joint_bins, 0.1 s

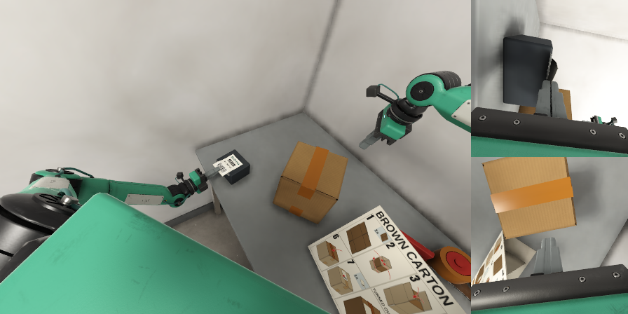R joints 90 33 -92 84 97 -77 -36, 677 -137 351, 3 22 -98, 100 -8 1, 0. L joints 19 56 -71 83 -114 -46 -101, 558 337 79, 90 -44 1, -1 0 100, 0. Torso joints 771. Base. Head 26 50. Camera 125 35 797, 57 28 -77, 44 -90 0

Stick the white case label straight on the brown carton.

128 128 128 128 128 128 128 0 126 131 129 132 129 127 127 0 128 128 128 128 128 128
